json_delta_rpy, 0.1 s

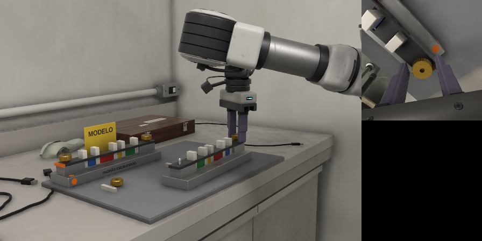R 637 -34 77, 1 0 -100, 94 -34 1, 39. Camera -52 834 317, 71 -68 -18, -69 -72 -2

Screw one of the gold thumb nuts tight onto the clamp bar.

{"arm": {"rotation": {"roll": 0.1, "pitch": 0.0, "yaw": 3.6}, "grip": 0.00}}
